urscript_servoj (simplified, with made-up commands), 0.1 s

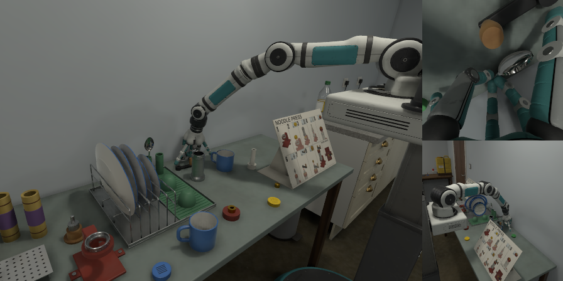R joints -23 87 47 -11 33 32, 746 261 23, 25 0 -97, 97 -2 25, 4, tips 0 -10 146, 106 -34 135, 6 8 147, -6 7 147, -104 -34 137. Torso joints 874. Base. Camera -154 950 552, 69 -63 -37, -66 -75 6
servoj([-0.3961, 1.5161, 0.8252, -0.1848, 0.5677, 0.5596])
rq_move(249)
set_thumb([0.000, -0.010, 0.146])
set_index([0.106, -0.034, 0.135])
set_middle([0.006, 0.008, 0.147])
set_ring([-0.006, 0.007, 0.147])
set_little([-0.104, -0.034, 0.137])
set_torso([0.874])
set_base([0.000, 0.000, 0.0000])

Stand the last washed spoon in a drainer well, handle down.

servoj([-0.3922, 1.5037, 0.8479, -0.1932, 0.5942, 0.6480])
rq_move(255)
set_thumb([0.000, -0.004, 0.143])
set_index([0.100, -0.032, 0.140])
set_middle([0.002, 0.003, 0.144])
set_ring([-0.002, 0.002, 0.144])
set_little([-0.100, -0.033, 0.140])
set_base([0.000, 0.000, -0.0003])
